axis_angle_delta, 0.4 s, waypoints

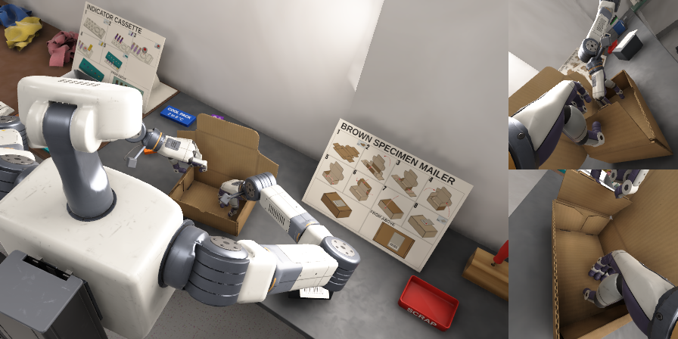R 503 -44 17, -11 8 -99, 56 83 1, 26, tips 16 25 124, 21 67 125, 4 66 124, -12 69 121, -28 72 110. L 499 68 136, 22 -35 -91, -14 92 -38, 28, tips 16 -17 106, 16 -76 108, 6 -44 74, -10 -40 66, -21 -39 60. Base. Camera -289 -400 1134, 64 23 -73, 39 -92 6

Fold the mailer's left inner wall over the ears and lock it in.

right position: -0.1 -0.3 -1.3; rotation: 0.01 0.94 0.35 0.8; gripper: 2.5; thumb: -0.1 0.2 0.0; index: 0.0 0.0 0.0; middle: 0.0 0.2 0.1; ring: 0.0 0.0 0.0; little: 0.0 0.0 0.0
left position: 0.3 -3.6 -3.4; rotation: 0.94 0.25 0.23 5.5; gripper: 2.8; thumb: 0.0 0.0 0.0; index: 0.0 0.0 0.0; middle: 0.0 0.0 0.0; ring: 0.0 0.0 0.0; little: 0.0 0.0 0.0
base: 0.0 0.0 0.0
